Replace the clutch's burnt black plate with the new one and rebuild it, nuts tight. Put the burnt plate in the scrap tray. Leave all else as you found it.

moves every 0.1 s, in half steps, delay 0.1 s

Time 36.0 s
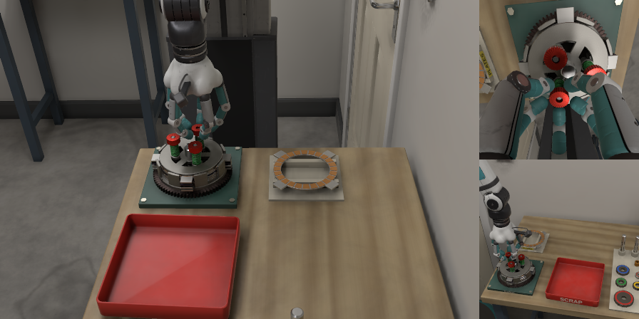C537 R471653485500600500458500591031t500477646i523493646m514519646r486519646l478492646e473499531

Rt500504500i496501500m497496500r503496500
Rt500504500i496501500m497496500r503496500l504502500
Rt500499500i495501500m500500499r500499500
Ri500500499l504502501
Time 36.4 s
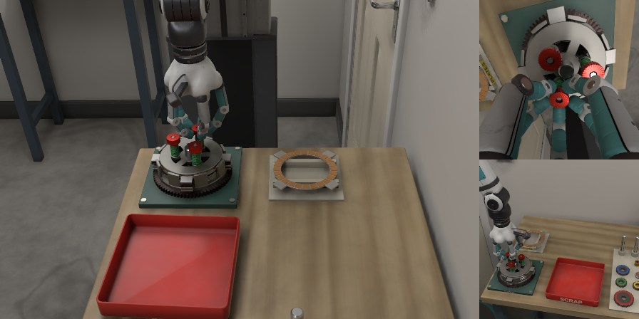C537 R471653485500600500463500593023t500480647i519494647m512516647r489516647l481494647e473499530

Rt500503499i496501498m497496498r503496498l503501499
Rt500510496i488504493m491488494r509488493l511504494
R497498503500496500500t500513494i483506491m489485491r511485490l515505490
R497498503499464499500
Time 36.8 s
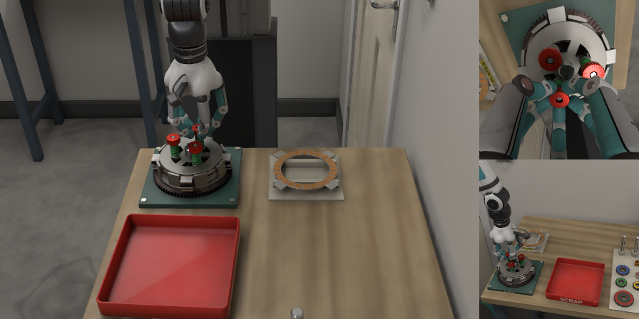C537 R471653485500600500462500593021t500481646i518494646m511515646r489514647l483494647e473500530

R499498501499424499500m490486491
R499498501500402500500t500512494i483505490m490485490r512486490l515506491
R499498501499396501500t500514492i481506488m489483488r513484488l517507489
R500498503500396500500t500515491i479507487m487481486r515482486l519507487
